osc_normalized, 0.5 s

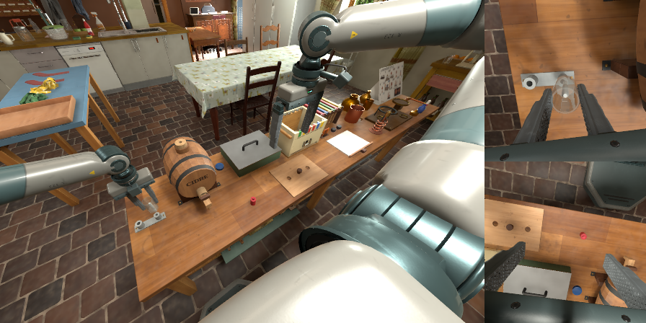R 385 -404 409, 0 0 -100, 0 100 0, 128. L 611 88 128, 1 0 -100, 6 -100 0, 41. Base. Camera 122 -46 732, 57 -38 -73, -55 -83 0

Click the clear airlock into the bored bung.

[0.001, -0.003, -0.001, 0.000, 0.000, 0.000, -1.00, 0.178, -0.376, 0.630, 0.004, 0.004, -0.045, 0.52, 0.000, 0.000, 0.000]
